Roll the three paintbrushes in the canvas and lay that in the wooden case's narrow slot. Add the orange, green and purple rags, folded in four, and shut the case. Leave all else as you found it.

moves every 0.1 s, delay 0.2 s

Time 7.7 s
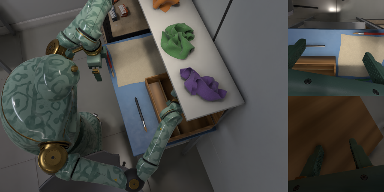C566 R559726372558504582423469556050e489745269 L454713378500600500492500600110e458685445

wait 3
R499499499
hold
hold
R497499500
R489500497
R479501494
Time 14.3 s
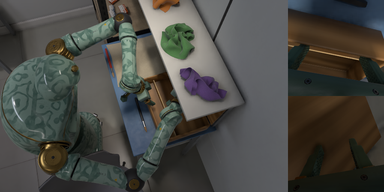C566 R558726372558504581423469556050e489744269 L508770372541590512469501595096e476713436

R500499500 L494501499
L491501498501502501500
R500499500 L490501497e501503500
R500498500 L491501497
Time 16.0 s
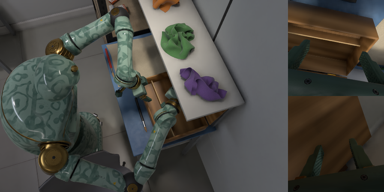C566 R552727370558504581423469556050e487748265 L503757371540591512471500596096e473705436

R476501464498499508497e488497461 L494496499499500502489
R470501453498499510500e482492451 L491494498499500502500
R469501455498498510500e479488452 L491494499499500502495
R469501456497498510500e476486453 L492494499499500502500
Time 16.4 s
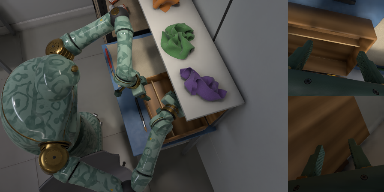C566 R546727361557509582425465556047e485748258 L502756371539592511471500596085e473704436

R469502455497498510500 L492495498499499502497
R469502455497498511500 L494498497498494502500
R470502457498499511497 L495500495496488501496
R477502466499503513500 L496502494495485500500
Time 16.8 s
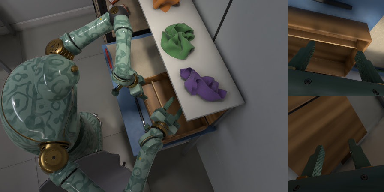C566 R533728342553520582430456556047e475743239 L499754371536593510470501595077e473704437

R484502478499508515500 L496502493495485500497
R488502484500510516500 L496502494495485500500
R488502485500511516500 L496502494495485501497e505508494
R488503484500511516500 L496502493494485500500e505510494
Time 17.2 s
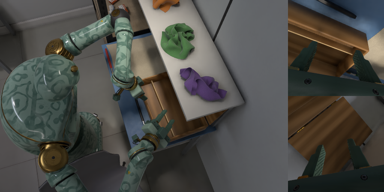C566 R525729330554531578444444561044e464738227 L497755368533594511451507587070e474705434

R488503485500511516500 L496502493494485500496e505510494
R488502485500511516500 L496502494495485500500
R488503485500511516500 L497502494495485501497
R487503485500511515500 L496502494495485500500
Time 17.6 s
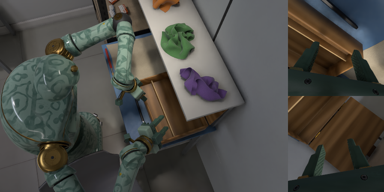C566 R520731324557543570468433568044e461734224 L496756365530595511433513573063e476708432

R487503485500511515500 L496502493495485500497
R487502485500511516500 L496501493494485500500
R487502485500511516497 L496501493494485500496
R486503486500511516500 L496502494495485500500
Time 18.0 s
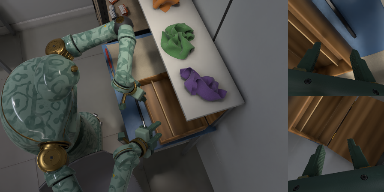C566 R515732317557556560495429570044e459731222 L494757363527596510419517555057e478711429

R486503485501511516500 L497502493495485501497
R486502485501511516500 L497502493494485501500
R487502485500511516500 L496502494495485500496
R486502486500511516500 L497506494496486500500
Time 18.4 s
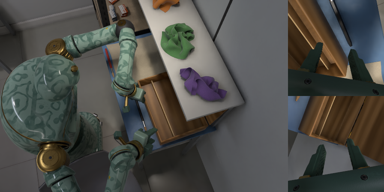C566 R509734311552568553523430567041e457728221 L493758360524597508408520535050e479714427

R485503485500511516500 L499509494496486500496
R486503485500511515500 L500511494496486501500
R487502487500510514500 L501512494496486501496
R491501492500506510500 L501511494497486501500
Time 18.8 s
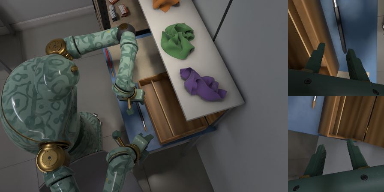C566 R503735305543578545549438561041e456725220 L493761357522597507403521513042e480718425

L500511494497486501496
L500511494496486500500e501509496
L500512494496486500496e501507497
R499499500 L500511494496486501500
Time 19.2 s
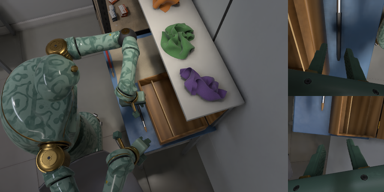C566 R500736302537583543560444557041e455724220 L493766355519598506402519492034e481723422

L500511494497487501500
L500506497498492500500
L499502499
hold
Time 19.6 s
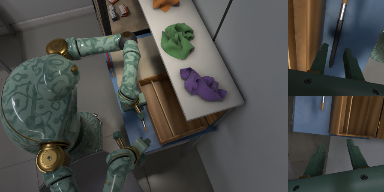C566 R500736302537583543560444557041e455724220 L493770352517598505405517472030e482727421

hold
L503515500499500504496
L506529499498500507500
L506528500
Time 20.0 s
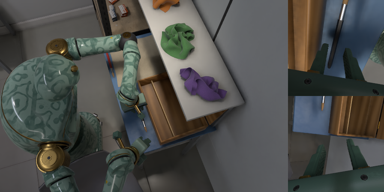C566 R500735302537583543560444557041e455724220 L493771352517599505406517472029e482728421

L502517500499500502500
L500510500
L500509500
L501506500
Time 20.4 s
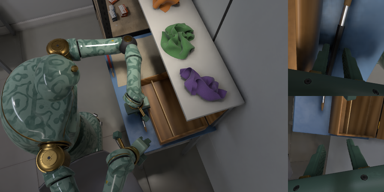C566 R500735302537583543560444557041e455724220 L495781352510599503405510471026e481735421

hold
hold
hold
L499500500500500500474
hold
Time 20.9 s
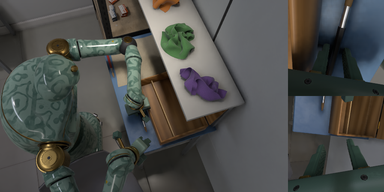C566 R500735302537583543560444557041e455724220 L496783352510599503405510471026e481737421

hold
hold
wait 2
L498488500
L497477500
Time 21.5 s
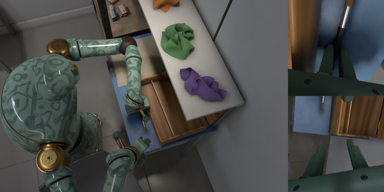C566 R500736302537583543560444557041e455724220 L496783352510599503405510471012e481737421

L497471500
L496472500
L491471501e501485499
L485470501
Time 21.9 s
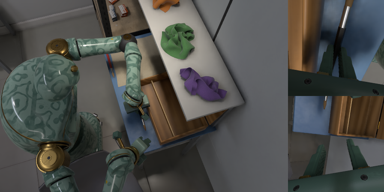C566 R500735302537583543560444557041e455724220 L495774352510599503405510471012e481732421

L482470502
L481470502500501500500
L478474501501506500500
L476479499501510501500
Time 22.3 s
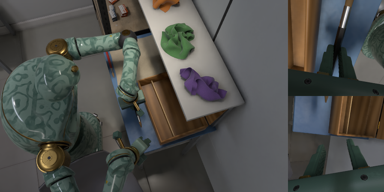C566 R500735302537583543560444557041e455724220 L489762353510599503405511471012e481725421

L475482498502513501500
L477484499502512501500
L485489500501508500500
hold
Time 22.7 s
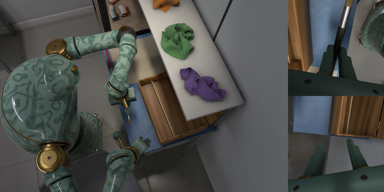C566 R500736302537583543560444557041e455724220 L479754353510599503402511486012e481717420

hold
hold
B499500501
B490501511
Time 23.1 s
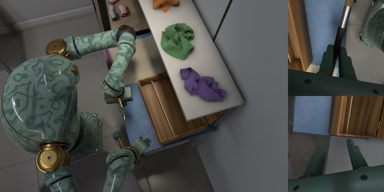C566 R500736302537583543560444557041e455724220 L477752353510599503401510491012e481715420

B475502529
B460502546
B454502553
B458502548
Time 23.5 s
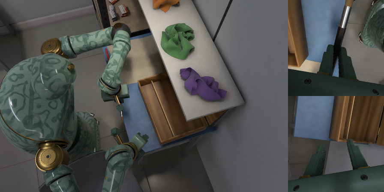C566 R497736308534583545557444560041e455725223 L470752358509599504402510485012e474715424

B472502532
L502501499 B488501515
B499502512
B503504523
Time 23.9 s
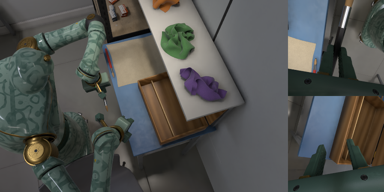C566 R484735323529583548549444566041e454724234 L452752369510599505404511474012e446715435

B504507540
B504509554
B505511564
B506512571
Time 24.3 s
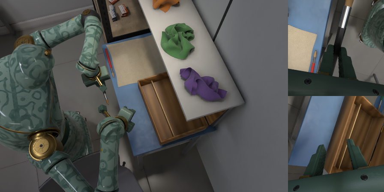C566 R486735335525582551544444570041e461724242 L450752379509599506407511466012e439715443

B506513574
B505513575
R499499500 B505513570
B505511564
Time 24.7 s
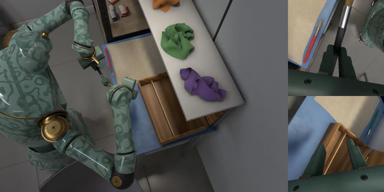C566 R485736369514583555529444578041e479724271 L442752404508599507416510447012e418715463

B504509553
B503507540
B502504524
hold
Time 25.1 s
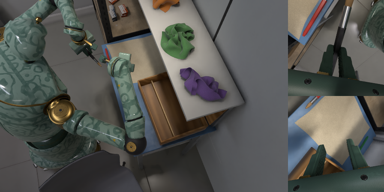C566 R479736396504583556515444582041e491724301 L430752423506599508426510433012e395715479

hold
hold
hold
hold
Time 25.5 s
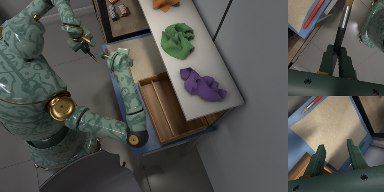C566 R478736400503583556512444582041e493724308 L428752425506599509428511432012e390715481

hold
R506510505499506501500 L505501501
R513520511498513503497 L511503503
R517526514498516504500 L515504504
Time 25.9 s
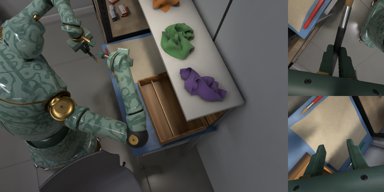C566 R478736400503583556513444582041e493724308 L428752426506599509428511432012e390715481

R517525514498516503500 L514504503
R516524513498516503500 L513503503
R516524513498516503500 L514504503500501499500
R517525513498516503500 L515506503500505499500
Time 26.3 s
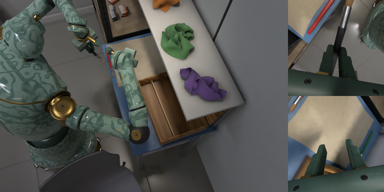C566 R485746406511585552534448578038e494727312 L434754427506599509428510432012e391715480

R516525513498515503497 L516507502500510500500
R516525513498515503500 L516507501500512500500
R516524514498515503500 L516507501499513499500
R520519517499514504500 L516508501499513499500
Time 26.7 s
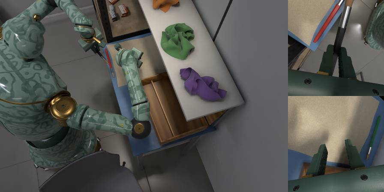C566 R492757412517587546553452570035e496731318 L441756428507599508422510439012e392716479

R524514520499512504500 L516508502500513499500
R526512522499510503500 L517508502500513499500
R526511522499509503496 L517507501499513499500
R526511522499510503500 L516507501499513500500
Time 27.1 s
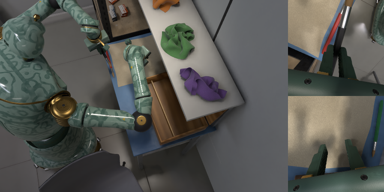C566 R502765419520589541568457559035e497735326 L448760429509599506412511455012e394717478

R527511522499510504500 L516508501500512500500
R527510523499510504500 L520511502500507499500e509510492
R527509523499509503500 L523514502
R528508521499507504500 L525516502
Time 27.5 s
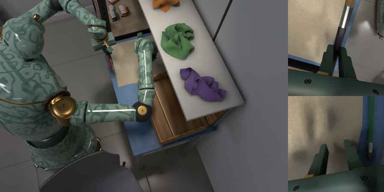C566 R513770429520591536579463550031e497736337 L455763429510599503405510471012e396719475

R529506518500506504497 L525515501
R529505516500505505500 L525515501
R530504517500504505500 L525515502
R530504518500504505500 L525516503
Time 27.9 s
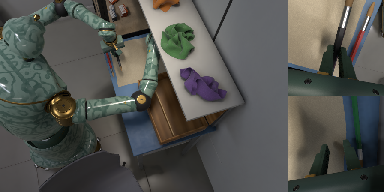C566 R525774437518593532586469541028e496736349 L466770430510599503405510471012e401723470

R528503516500504504500 L523515502
R517502510 L515509501
R506499504501501500500
hold
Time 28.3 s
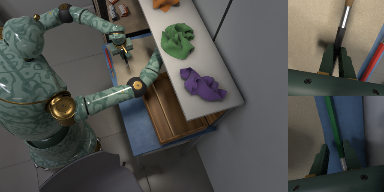C566 R538776443513594531590476536028e492734365 L476777431510599502405510471012e406727463

hold
hold
hold
L499499499
R499498500
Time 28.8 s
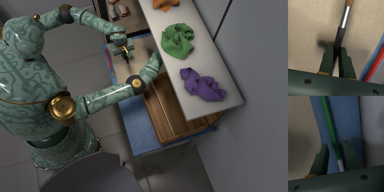C566 R538776444513594531590476536028e491733367 L476777431510599503405511471012e406727462

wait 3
R502506501500500500497 L501506500
R503513503500499500497 L502513500
R503514503 L501513500
R501508502 L500507500
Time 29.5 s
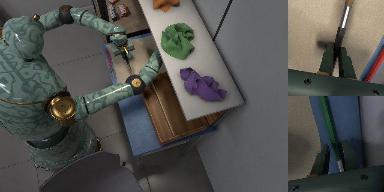C566 R539777444513594531590476536025e491734368 L477779431510599503405511471012e406727462

R500505502 L499503500
R500505502 L499503500
L500502500
hold
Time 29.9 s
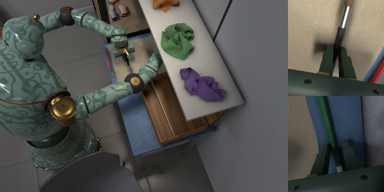C566 R539781445513594532590476537025e489735370 L477782431510599503405511471012e407730462

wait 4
R500504501
L500500501
hold
hold
hold
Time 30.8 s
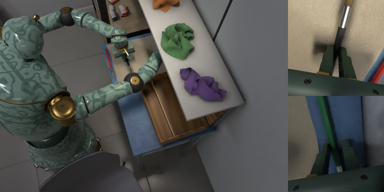C566 R539781445513594531590476537025e489735371 L477783431510599503405511471012e407730462

R500503501500500500494 L500500500500500500510
R499502501500500500487 L500500500500500500512
R498501500
R498499499501500500494 L500498500
L499494499
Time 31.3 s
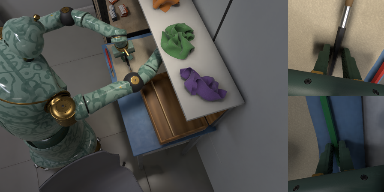C566 R539781446512594531590476537013e489735371 L477783431510599503405511471024e406730462

R499499500500500500494 L499490499
L499489499
L498489500500500500503
L498493500
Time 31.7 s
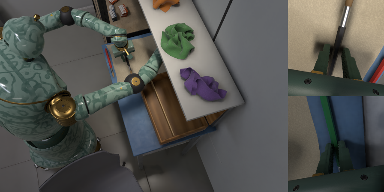C566 R539781446512594531590476537012e489735370 L477781431510599503405511471024e406729462

hold
hold
hold
hold
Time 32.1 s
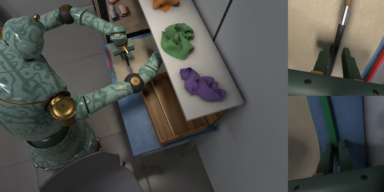C566 R539781446512594531590476537012e489735370 L476778431510599503405511471024e406727462

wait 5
L499499499
hold
hold
hold
R498494499 L491497498
R497489498 L483495496
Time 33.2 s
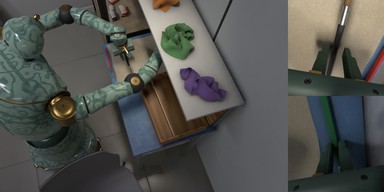C566 R539781446512594531590476537012e489735370 L476778431510599503405511471027e406727462

R496486498 L479494495
R495487499 L478495494e491501513
R492490496500502500500 L475496494501501499500e489504515
R487492491500504501500 L472498493501501497500e487505518
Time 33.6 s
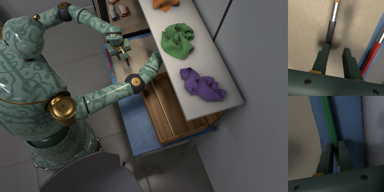C566 R538778445512594531590476537012e490734369 L471777430511599503405511471027e404727466

R484494489500504502500 L471499492501501496500
R484494489499504502500 L471501493501500496500
R484493490499504502500 L475506495
R485494490499504502500 L481510496
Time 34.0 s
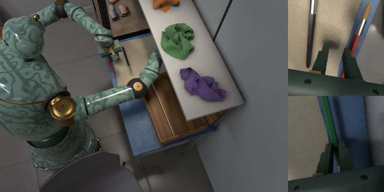C566 R533775442513594531592477533012e493734362 L460776427515599504405516472027e399728473

R490496493 L489508497
hold
hold
hold
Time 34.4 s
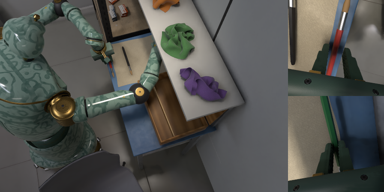C566 R528773439512595529594479529012e495734357 L452779426517598505406518472027e395731477

L500503500
L501508500
L501510500
L501509500
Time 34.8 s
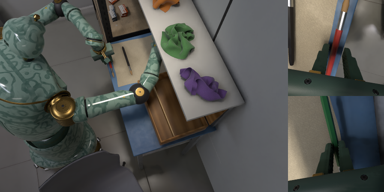C566 R528773439512595529594479529012e495734357 L452780426516599505406517472027e395731477

L500505500
hold
hold
L500500500500501500493
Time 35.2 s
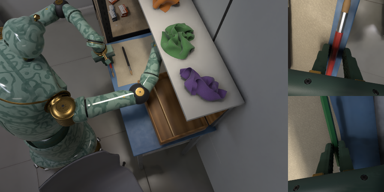C566 R528773439512595529594479529012e495734357 L453783426517599505406517472027e395733477

hold
L499500500500500500500
hold
L500499499500500500492
hold
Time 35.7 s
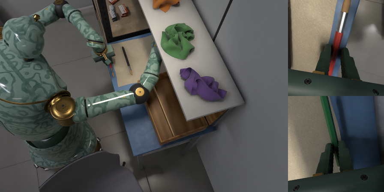C566 R528773439512595529594479529012e495734357 L453783426517599505405517473020e395733477

hold
hold
L499500500500500500494
hold
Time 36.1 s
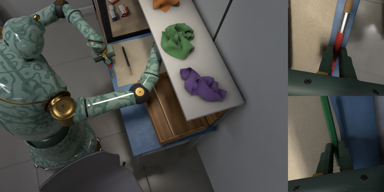C566 R528773439512595529594479529012e495734357 L453783426516599505405517473013e395733477

L499499500500500500494
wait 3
L501496500
L501493500
L501490499
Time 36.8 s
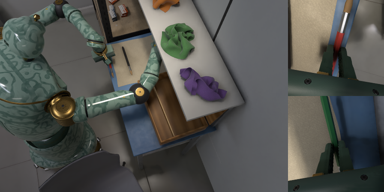C566 R528773439512595529594479529012e495734357 L453783426516599504405517473012e395733477

L502491499
L509492500500499501500
L516494501499499503500
L520494501499499504500
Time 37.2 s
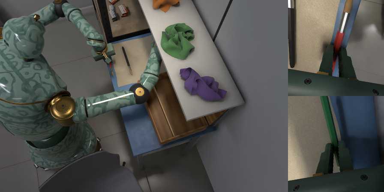C566 R528773439512595529594479529012e495734357 L454780426516599504405517473012e396731477

L519495500499499504500
L512496500
hold
hold
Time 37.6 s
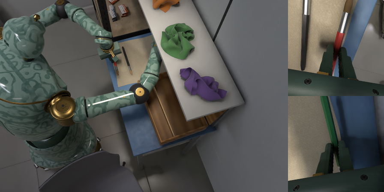C566 R528773439512595529594479529012e495734357 L461778426511599503405511471012e400728471

hold
L508501500
L516503500
L519505500
